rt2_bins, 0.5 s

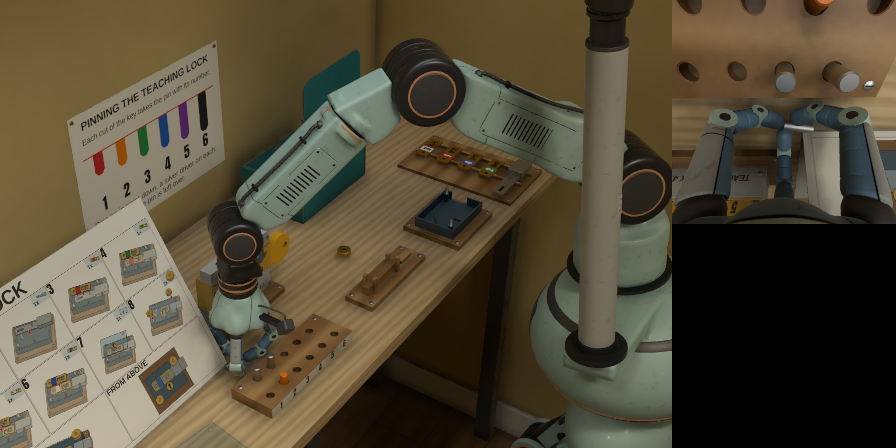R 390 445 -1, 0 1 -100, 49 87 1, 11, tips 0 -9 132, 14 8 133, -14 8 132. Base. Camera -421 1337 1101, 47 -67 -57, -82 -58 0

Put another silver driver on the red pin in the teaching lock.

0 128 128 130 128 128 128 255 128 131 126 125 126 126 131 126 126 128 128 128
